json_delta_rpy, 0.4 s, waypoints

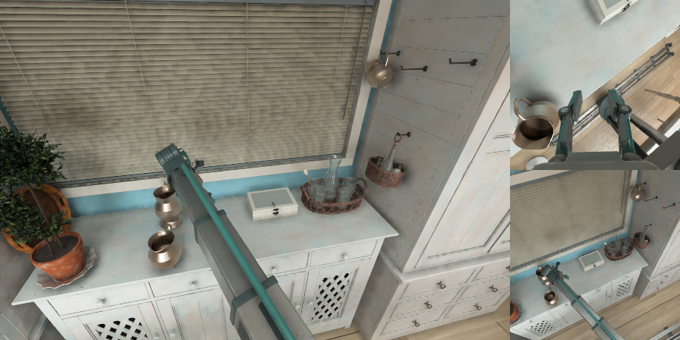R 761 317 249, 9 -39 -91, -36 -87 34, 44. Base. Head -3 31. Camera 45 165 816, 86 -4 -51, -5 -100 0

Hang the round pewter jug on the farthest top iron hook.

{"arm": {"position": {"x": -39.7, "y": 161.2, "z": -47.6}, "rotation": {"roll": 5.2, "pitch": 7.4, "yaw": 10.4}}}
